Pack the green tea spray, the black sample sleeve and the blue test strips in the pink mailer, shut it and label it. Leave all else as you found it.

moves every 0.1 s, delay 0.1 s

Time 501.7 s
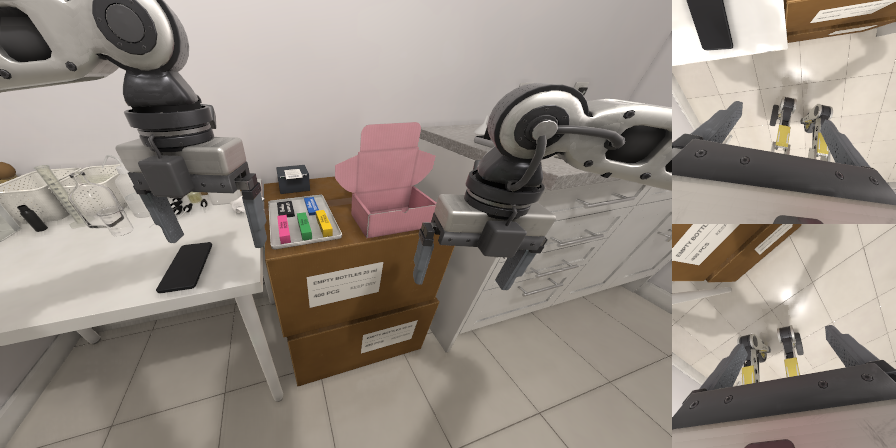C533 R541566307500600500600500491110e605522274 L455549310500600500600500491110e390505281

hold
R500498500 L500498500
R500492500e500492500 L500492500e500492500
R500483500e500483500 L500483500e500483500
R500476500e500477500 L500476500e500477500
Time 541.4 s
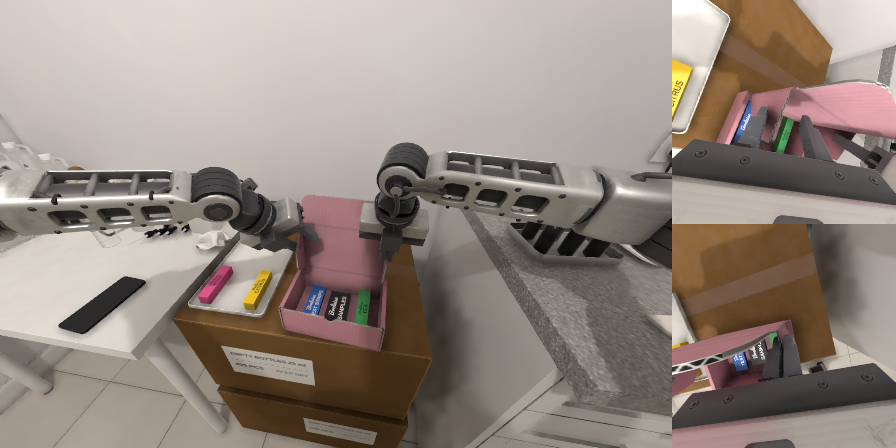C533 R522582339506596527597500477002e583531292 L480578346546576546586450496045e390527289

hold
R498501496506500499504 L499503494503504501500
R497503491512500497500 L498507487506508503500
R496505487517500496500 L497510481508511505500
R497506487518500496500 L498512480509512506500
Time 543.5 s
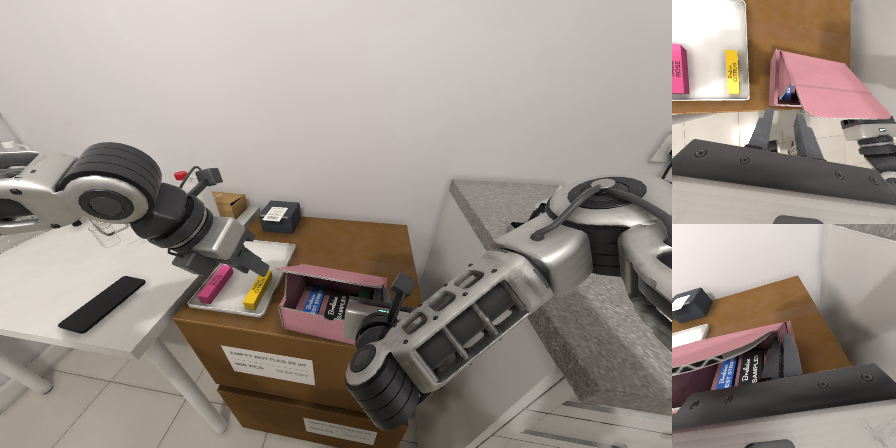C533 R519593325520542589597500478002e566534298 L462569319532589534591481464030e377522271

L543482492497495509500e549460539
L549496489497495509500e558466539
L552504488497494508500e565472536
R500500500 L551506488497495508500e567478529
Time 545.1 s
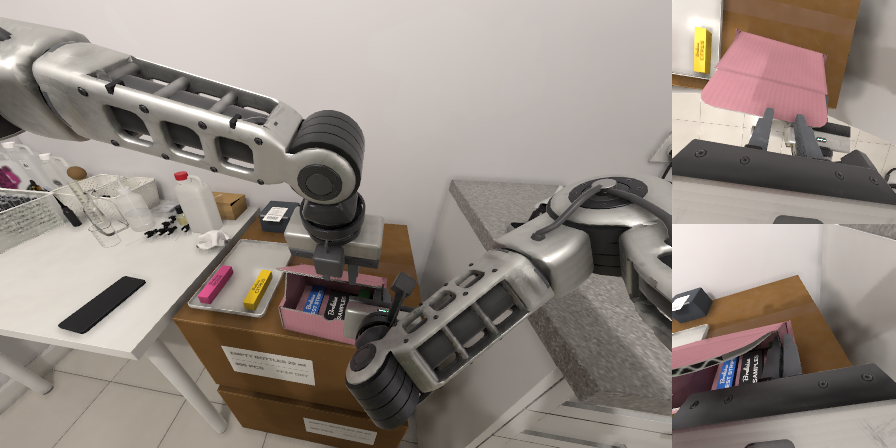C533 R519593325520542588597500477002e566534298 L497569313507596528597500478030e423500298

L500501501
hold
hold
R499501498
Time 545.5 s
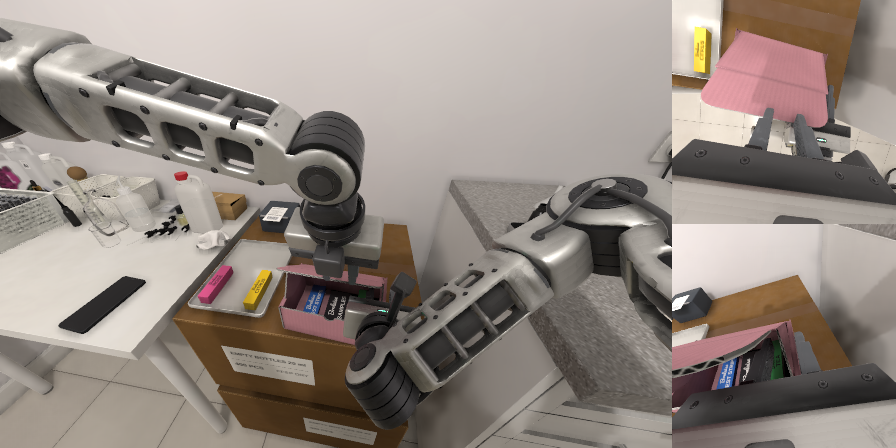C533 R519593325520542588597500478030e566534298 L497569313507596528597500478030e423500298

R498503488497497503500e497491500
R497504477493494505500e500485499
R499503472489492507500
R504503473486491508500
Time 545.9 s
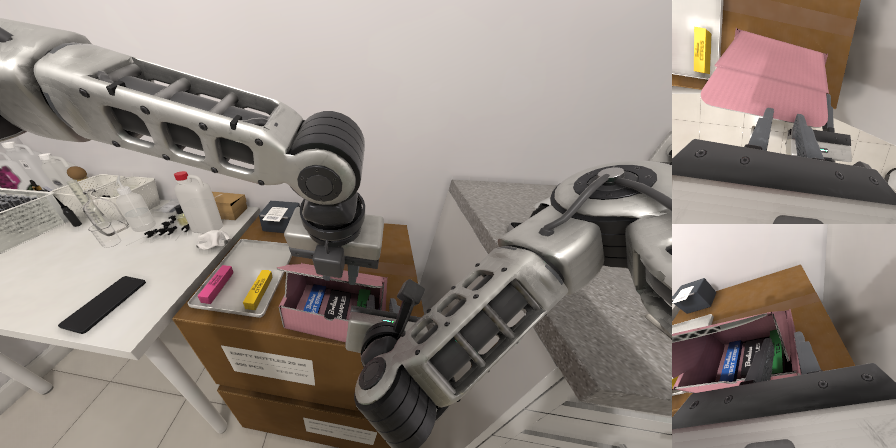C533 R518594318513549586599503483030e566531298 L497569313507596528597500478030e423500298

R516499484485491508500e552486480
R526495496485491507500e569479467
R531492504485491507500e573476453
R530491508485491507500e569483444
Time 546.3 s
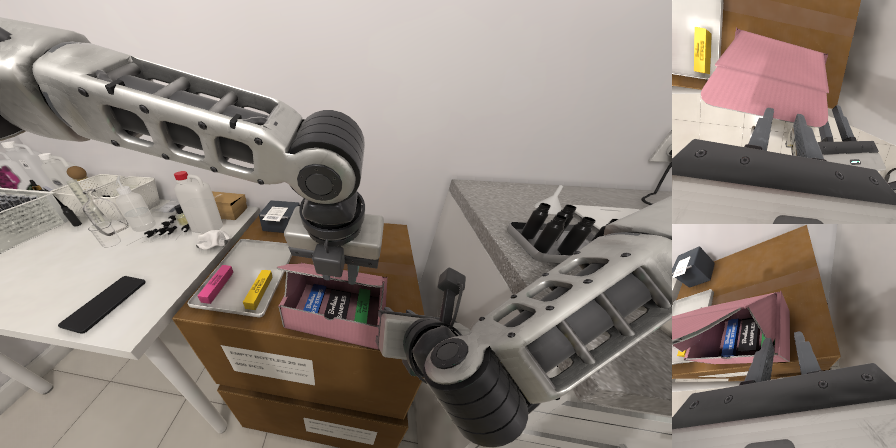C533 R526593313496567574599512495030e586524290 L497569313507596528597500478030e423501298

R524491513484491507500e556495446
R519491520484491507500e537497457
R514490526485491507500
R509490530485491507500e505492489
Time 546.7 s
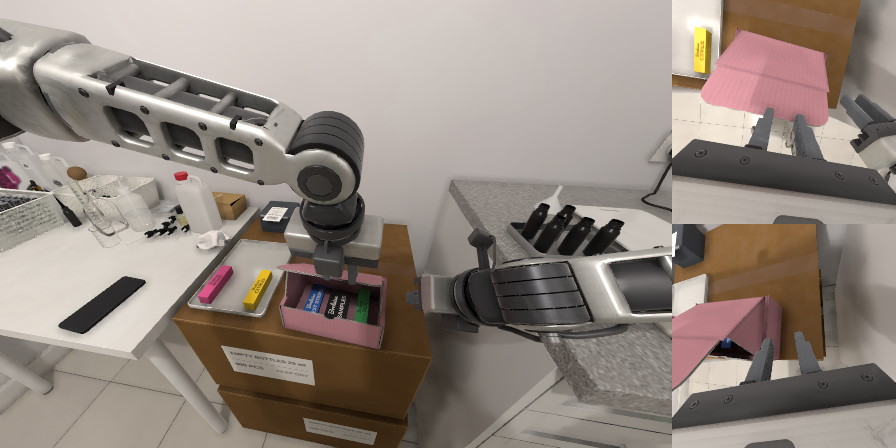C533 R536590319480581556597522503030e609520268 L497569313507596528597500478030e423500298

R504491531485491507500e498499502
R499493531484490507540
R492495530484490507540
R485497529485491507540
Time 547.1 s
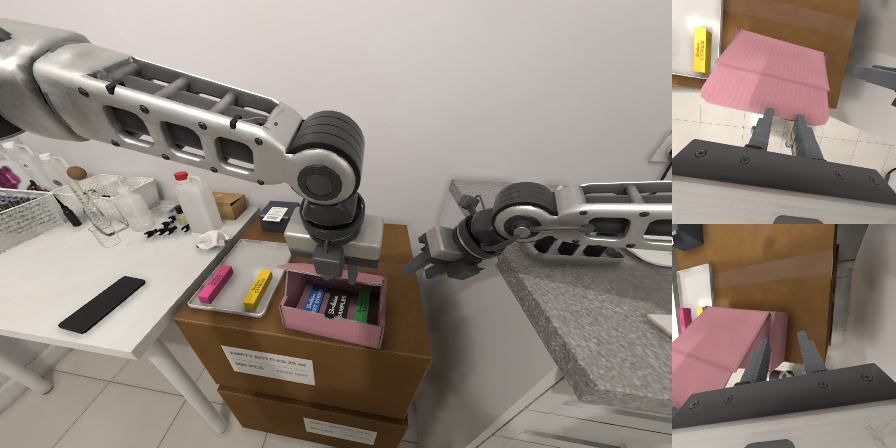C533 R537586333465588533594534510054e609518268 L497569313507596528597500478030e423500298

R479499526485491507540
R474501524485491507532
R467505522489493506500
R461509520493496504500
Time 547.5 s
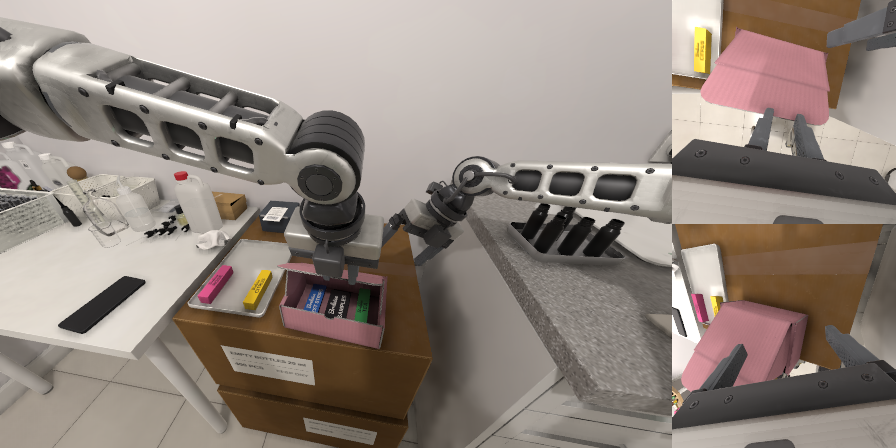C533 R527585344453588508588545513110e598523281 L497569313507596528597500478030e423500298

R455513516497498502500
R451516513e459507522
R451520510
R455523508
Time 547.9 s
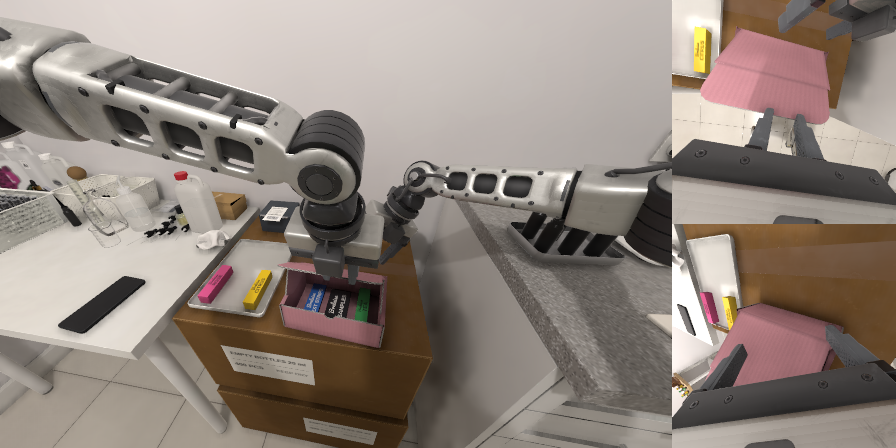C533 R510590350451587503586549514110e581529293 L497569313507596528597500478030e423500298

R467525502
R480524496
R492516496
R497506498
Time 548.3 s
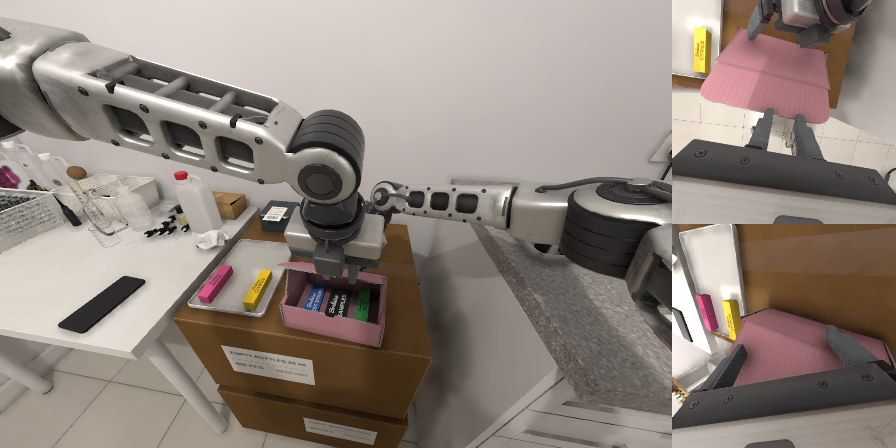C533 R495601350451587503587548513110e569534297 L497569313507596528597500478030e423500298

hold
R500501499
hold
hold
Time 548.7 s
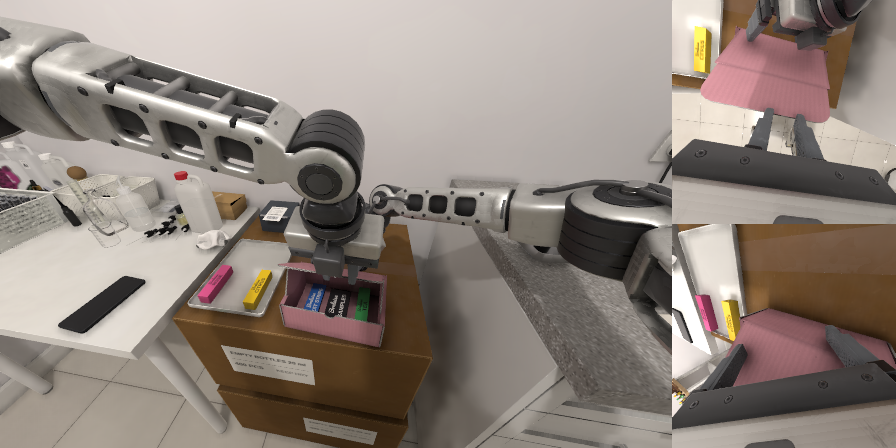C533 R495601350451587504586549513110e569535297 L497569313507596528597500478030e423500298

R500502500 L501501501
L501502502
R500502499
hold
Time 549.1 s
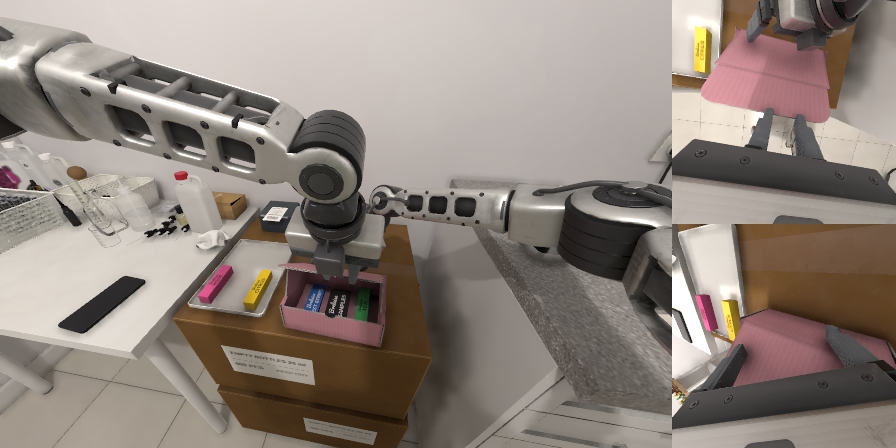C533 R495602351450587504586549513110e569535297 L498569313506596528597500478029e424500298

hold
L500501501500501500500
hold
L500502501501500500500
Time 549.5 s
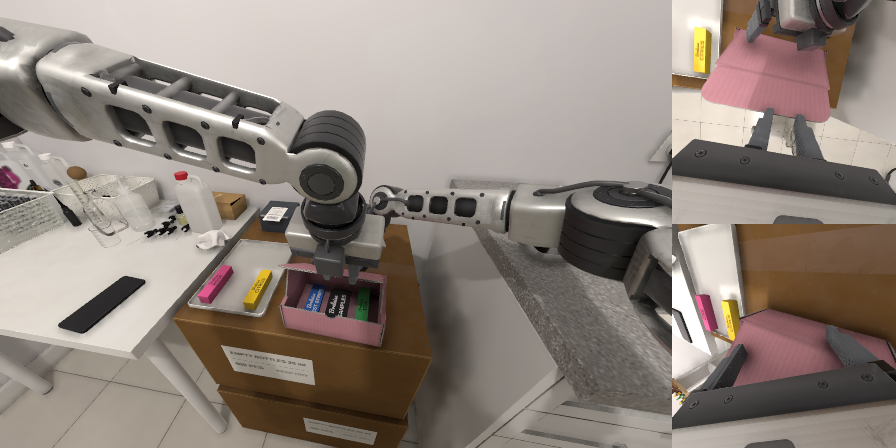C533 R495602350450587504586549513110e569535297 L498569313506596528597500477030e424500298

R500499499500499499500 L500504501506499498500
R499497499500498499500 L501507499512498497500
R498496499 L500511498516499497500
R498497499499499500500 L500515496517500496500e511493499
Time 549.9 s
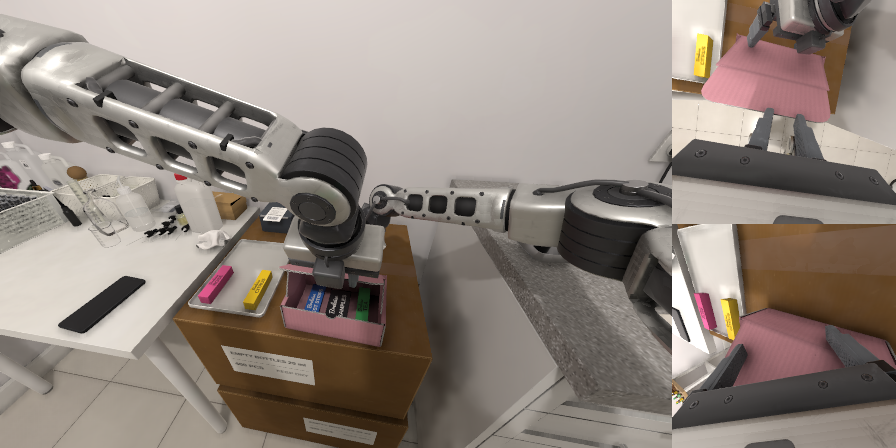C533 R495601350451587503587548515110e569535297 L498570312508592539598500479029e424499298

R498499499 L499520494516500496500
L499524494514500497500
R499501498 L499528495510500498500
L500530498507500498500
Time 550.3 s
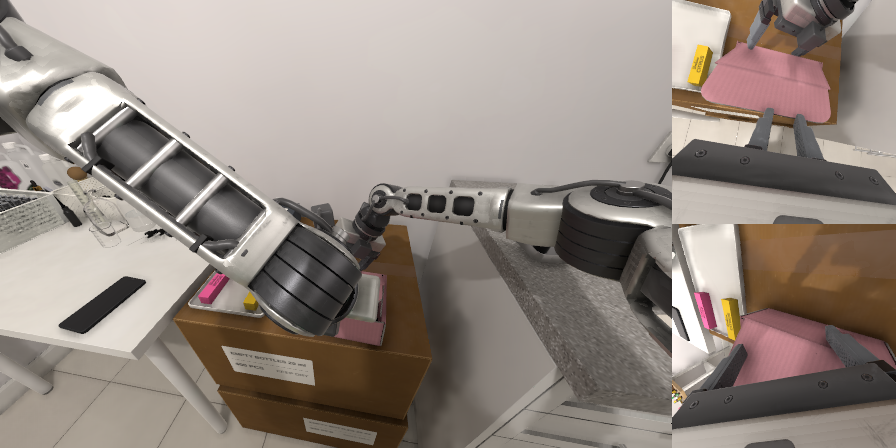C533 R495601351451587503587548516110e569535298 L497577309512582556598500479029e430498298

R498502497 L501532503505500498500
L502532508504500499500e516521511
R498503497 L502529511e511518509
R499503498 L502524512e506516507
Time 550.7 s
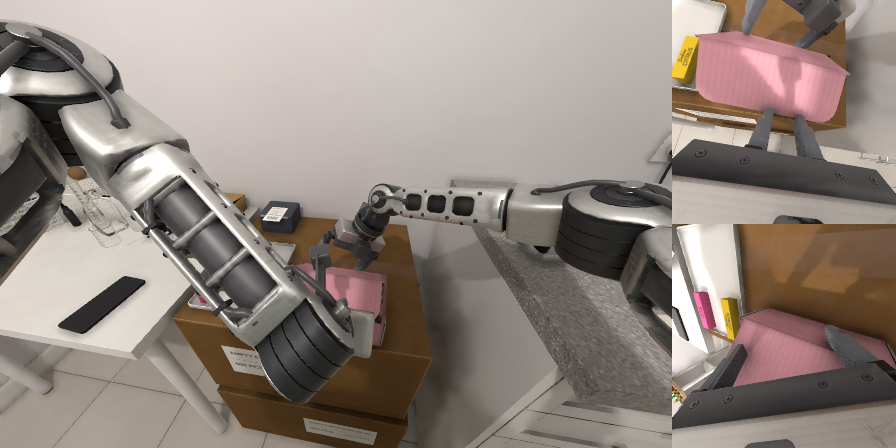C533 R495602350452587503587547516110e569535297 L497591309513577563598500479030e438506303

R499504498 L503517514e502512505
R499504499 L504512517e498508504
R500505499 L504507519496500501500e494502501
R499506499 L504504519493500502500e490498500
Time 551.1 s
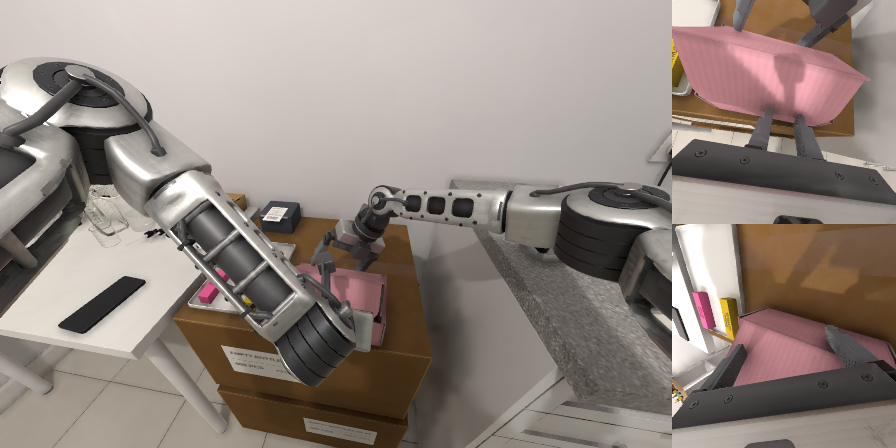C533 R495602350451587503586548515110e569536297 L498598315513577562598500479030e440511305

R499507498 L502504512489500502500e491497498
R499509498 L500507502486501502500e493498498
R500510498 L500509497486501502500
R500511498 L500509496487500502500
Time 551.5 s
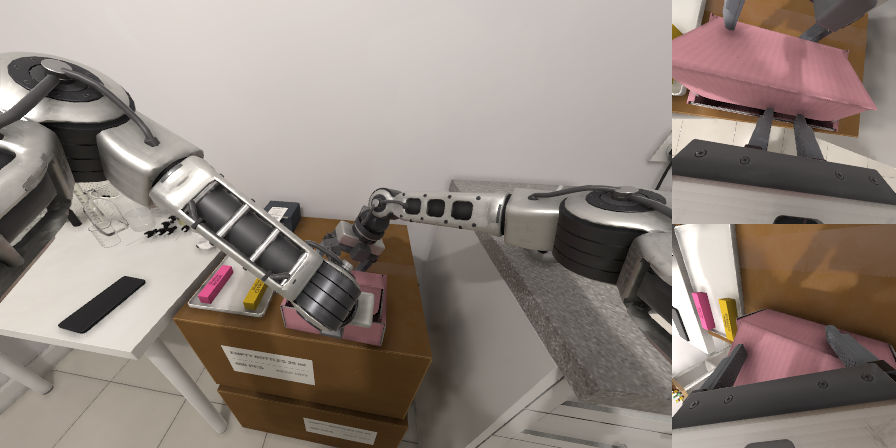C533 R495604351450587503586549515110e569537297 L499600319511587548598500479030e436511305

R500510498 L499506494492500502500
L498502493
R500508498 L496497489
L494493487
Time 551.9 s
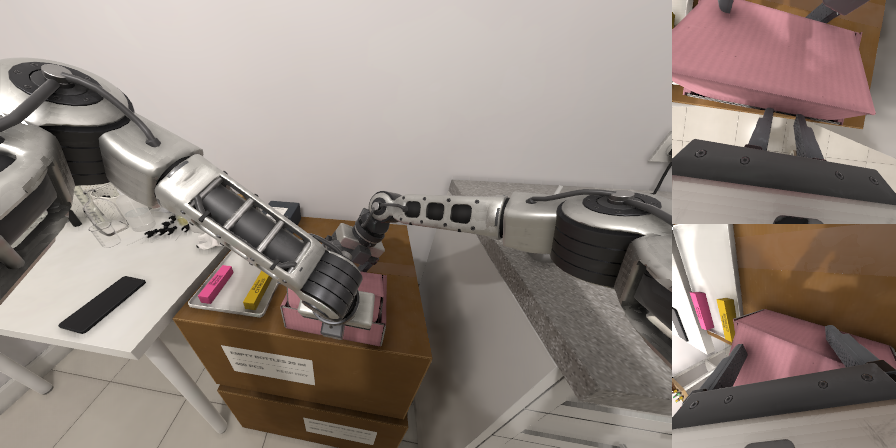C533 R495605351450587503586549515110e569538297 L499602316508591540598500479030e435511305

L495494491
hold
L500500500
hold
hold
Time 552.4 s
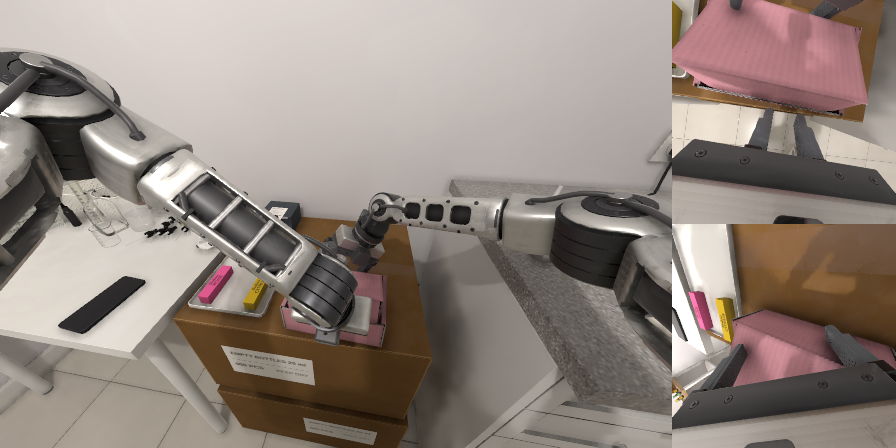C533 R495606350450587503586549515110e569538297 L497600313509591540598500479030e434510304

hold
L500500500
L500499499
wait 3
R501497502 L492499501501500499500
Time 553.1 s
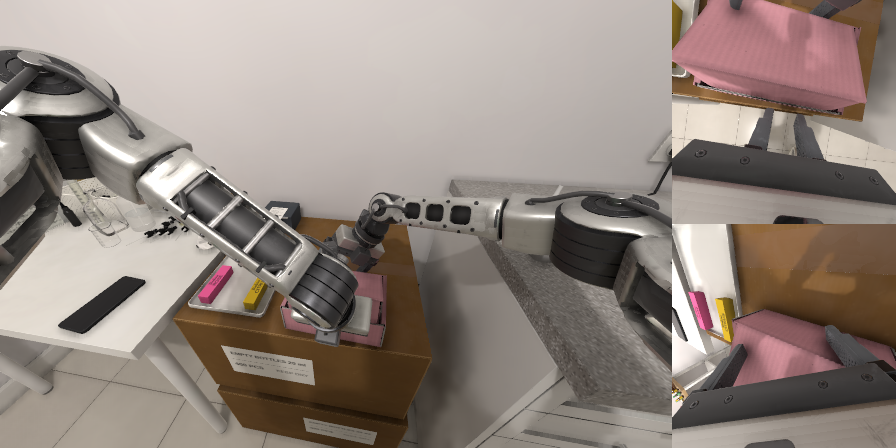C533 R495606350450587503586549515110e569538297 L497600312509591540598500479030e434510304

R502488505500501498500 L482497502503500500500
R504476508501503495500 L466496506503505502500e470491491
R507468507502506492460 L455497510502510505500e452495487
R509468501502509489460 L448498512501513506500e435511483
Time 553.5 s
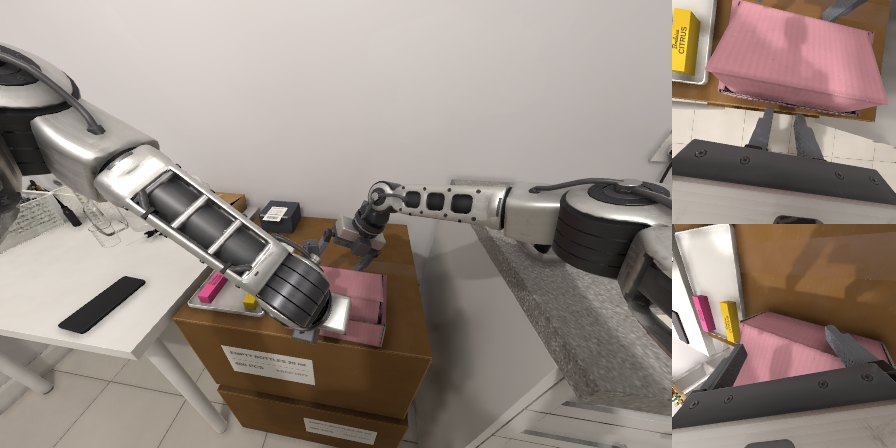C534 R495601352453588503587546514110e568535297 L489599314509590543597502476030e427508302

R510474493502510486460 L446499513501514507500e427521476
R508481483502511485460 L447498515502514507500e431526469
R505489475503512485460 L450498517502514507503e438528464
R503494469503512485461 L456498522505513509500e456526469
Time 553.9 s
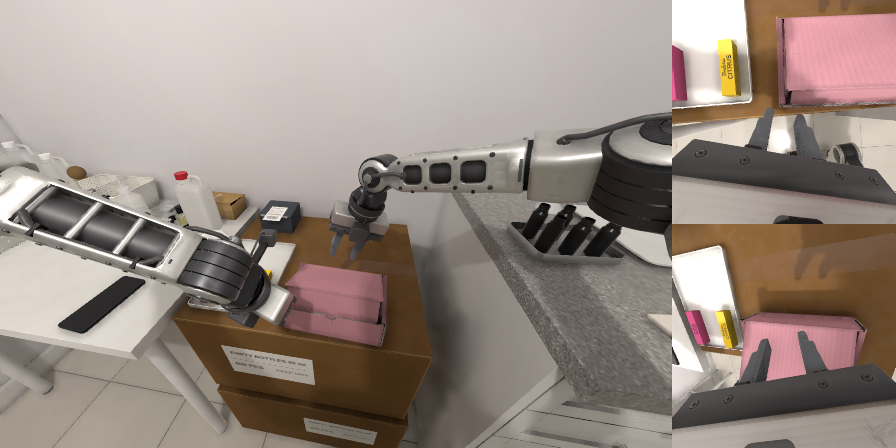C533 R500589348474596513596526500028e567519296 L465598320510590543589512455030e398515292

R502496466502512485500 L461499526508512511500e469523475
R503497466502512485500e476467489 L467498530510512511500e479518481
R503500468502511486500e474472490 L469498533511512511500e485515484
R501513474501507491500e479487495 L474499535511512512500e490512490
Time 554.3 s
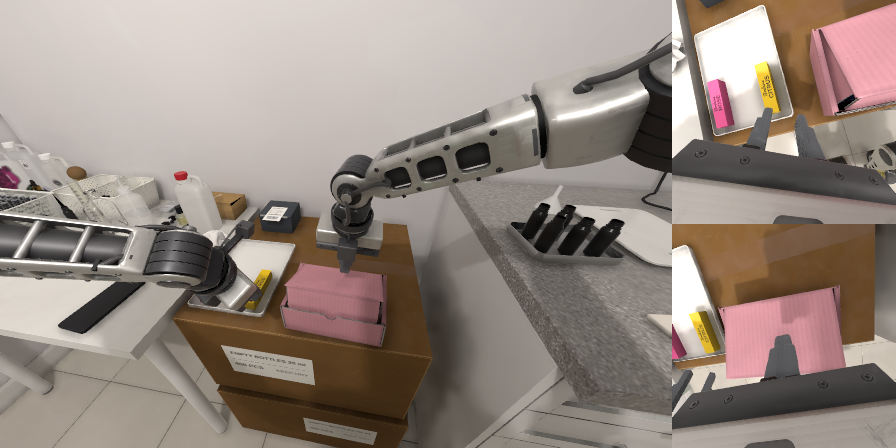C533 R501587334498598520599505484000e560504291 L449597332505586552576530442033e383525281

R499526481 L478500536511512512500
R498533488 L484500539511512511500
R498532492 L488501541511512511500
R499525495 L493503542511512511500
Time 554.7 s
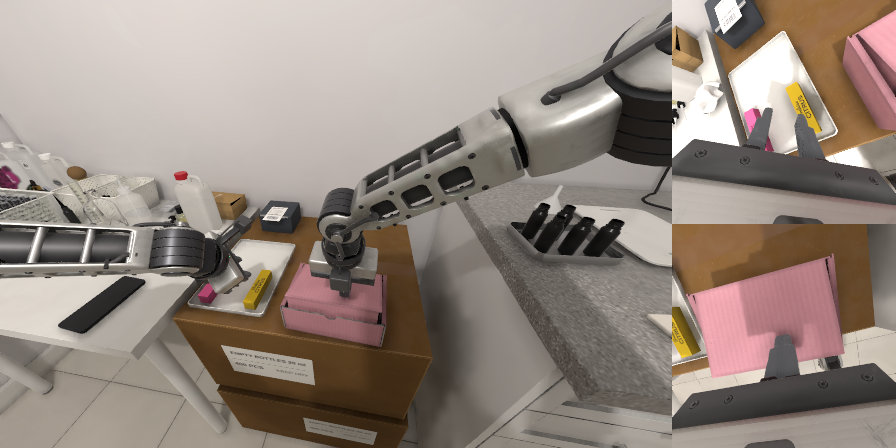C533 R500598326504598520598500480000e553502291 L440597348502577564558551437033e380528279

R499516498 L496503543511512511500
R500508499 L497503544511511511500e510509514
R500502500 L498504544511511511500e511510514
R500496500 L498504544511512510500e514507515
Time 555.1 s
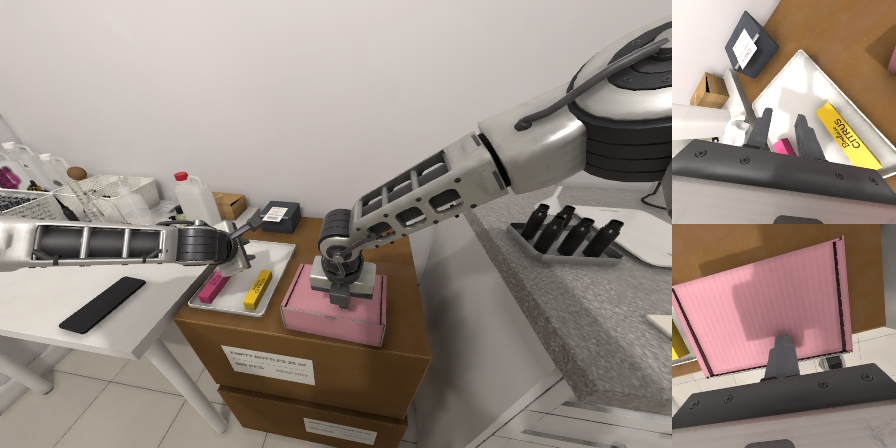C533 R500604325504598520598500480000e551506293 L438599366502566575537569438033e385532284

R501489501 L499503544511512510500e516506516
R510480506 L501502543511511511500e516510516
R520473511 L503504543510512511500e519512518
R527473514 L505505543511512510500
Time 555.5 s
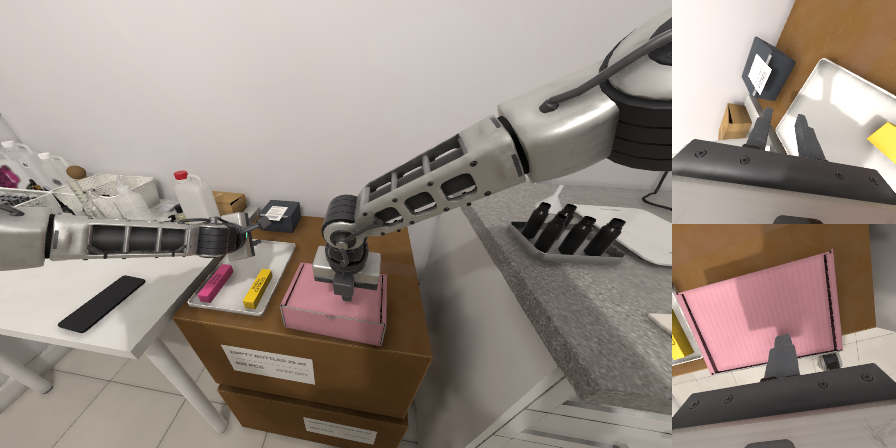C534 R502598326504598520598500480000e554503292 L438599383506555583518581445033e391534291

R528478514 L506505541511511510500
R523483512 L505504533508509508500
R515489508 L505502523506507506500
R507495503 L503501512
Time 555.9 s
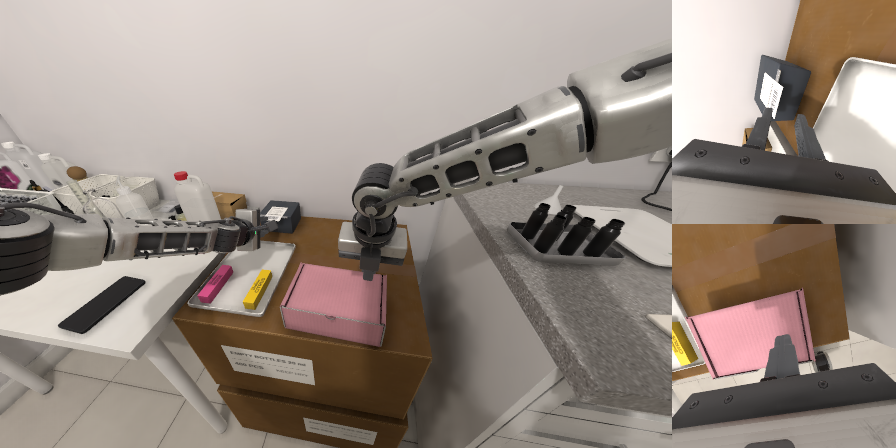C533 R513589332504598520598500480000e564500288 L439602401513544589495590456033e400542297

R502499501
hold
hold
L500500500
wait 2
R499499500
hold
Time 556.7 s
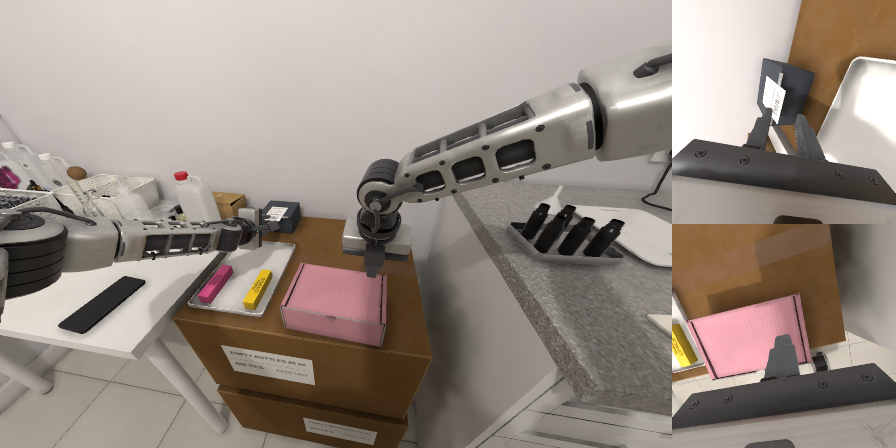C533 R514588333504598520598500480000e566500288 L440602402514542589494591458033e402544298

hold
hold
L500500506500501500500
L501501512
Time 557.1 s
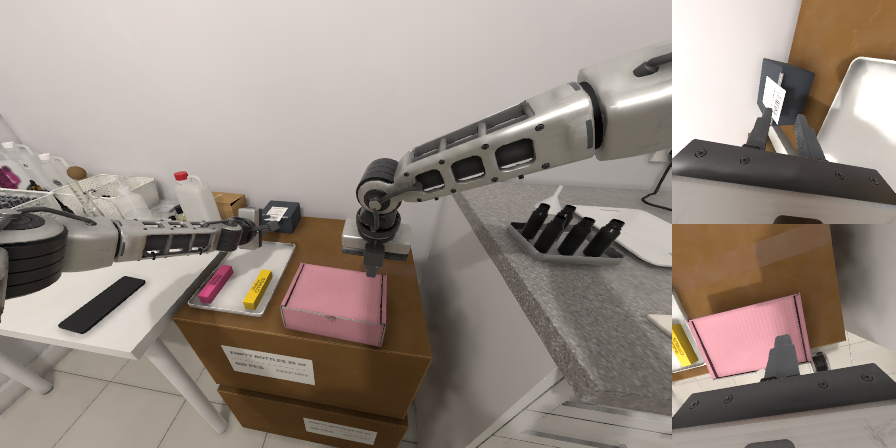C533 R514588333504598520598500480000e566499288 L440602403514542589494591458033e402544298

L502501517500502500500
L502501520
L502500519
L502500514
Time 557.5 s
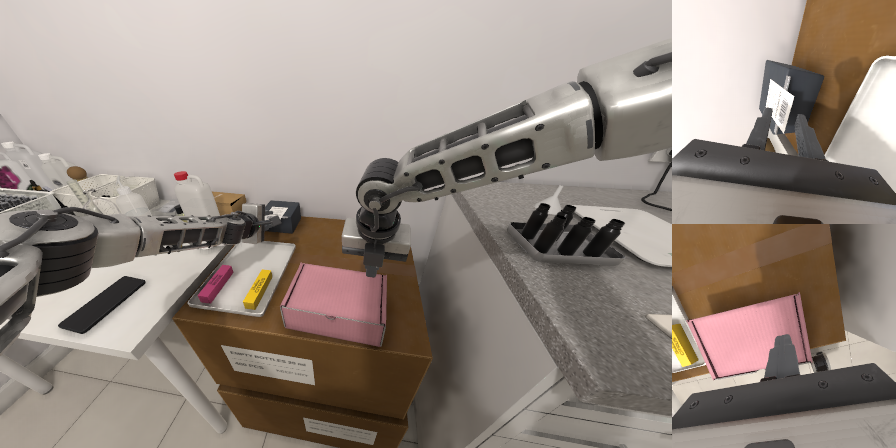C533 R514588333504598520598500480000e566499288 L441602410516542589493591458033e407546301

L501500507
hold
hold
L500500500500501500467
hold
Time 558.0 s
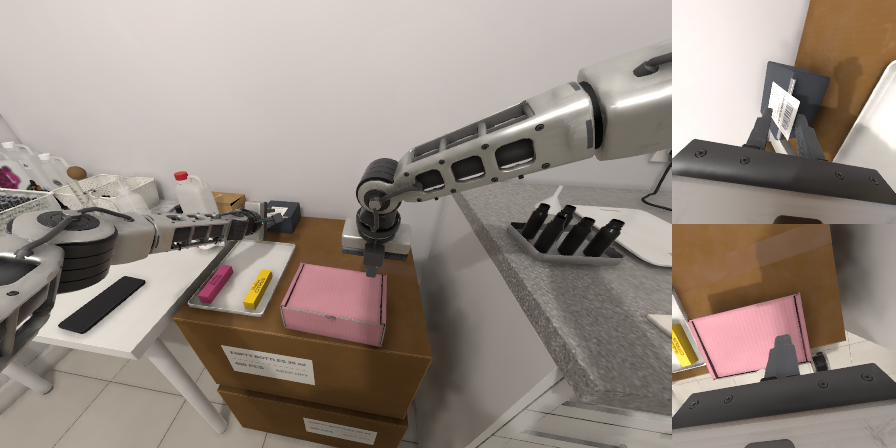C533 R514588333504598520598500480000e566499288 L441602413516542589493591458033e412547303

hold
hold
L500499499
L499493498500500501500
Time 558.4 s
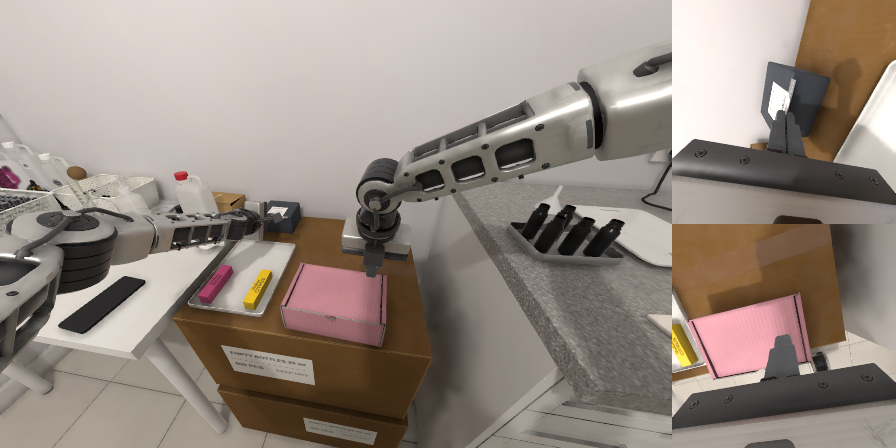C533 R514588332504598520598500480000e566499288 L441602413516542589493591458000e412547303

L500485497500501501500
L503476494500506500500
L508473491500512500500
L512474486500516500500
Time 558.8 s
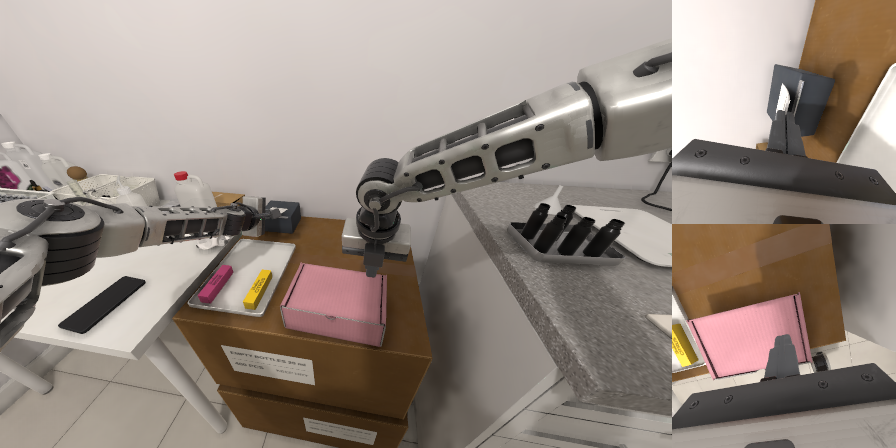C533 R514588332504598520598500480000e566499288 L442597412519542588491591459000e409541302

L516479480500518500500
L519487475500519500500
L521494471500519500500
L523498469500519500500
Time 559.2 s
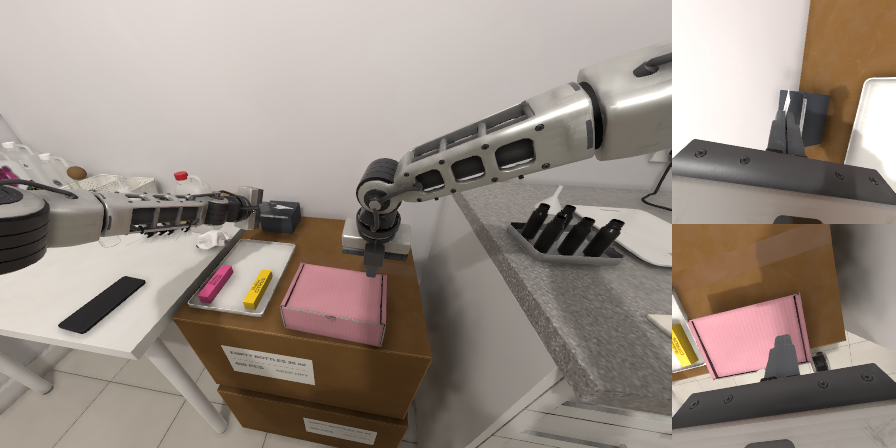C533 R514588333504598520598500480000e566500288 L447588405538542582482591462000e401535298

L523500467500520500500
L523501467500520500500
L523501467500519500500
L523501466500519500500
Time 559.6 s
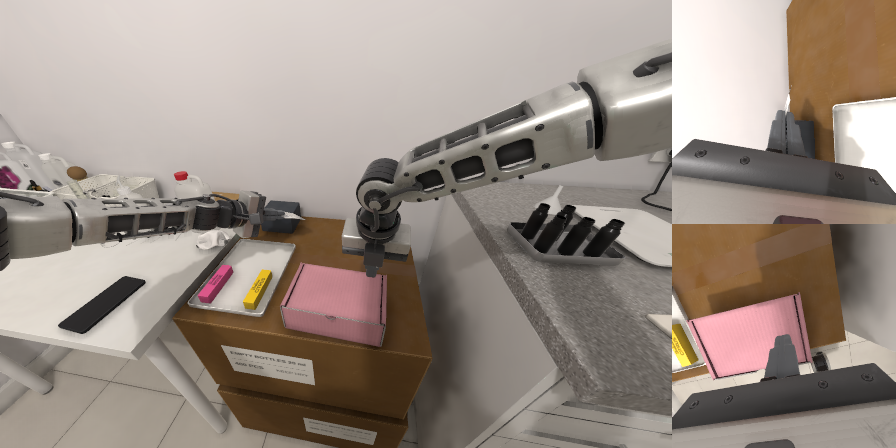C533 R514588333504598520598500480000e566499288 L456587392559543568472591468000e394536294

L522501466500519499500
L521500466500519500500
L522500466499520500500
L522500466499520500500
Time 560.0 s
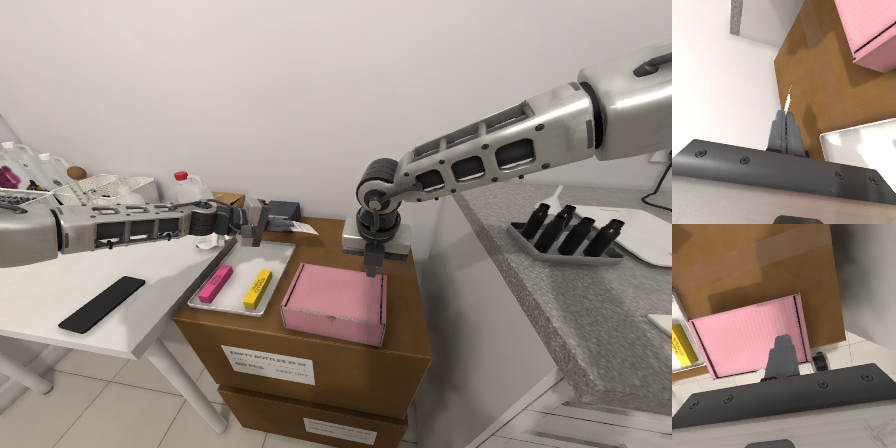C533 R514588332504598520598500480000e566499288 L467588375578542547463591479000e392537291

L522501466500519500500
L521500465500519500500
L521500465500519500500
L520500465500520500500
